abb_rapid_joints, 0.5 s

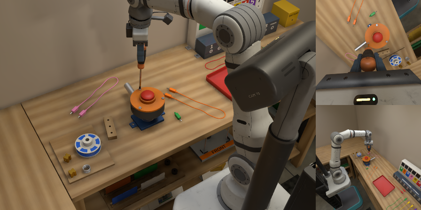R joints -8 15 92 0 73 -51, 560 72 1121, 0 0 -100, -86 52 0, 31. Torso joints 469. Base. Camera -334 593 1920, 59 -39 -71, -53 -84 2
MoveAbsJ [-8.3,15.0,91.9,-0.1,72.9,-50.6], vmax, fine, tool0;
g_MoveTo 31.5;
Set_torso [469.4];
Set_base [0.0,0.0,0.0];

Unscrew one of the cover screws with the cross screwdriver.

MoveAbsJ [-8.1,15.6,91.5,0.0,72.5,-117.7], vmax, fine, tool0;
g_MoveTo 21.9;
Set_base [0.1,-0.1,0.0];
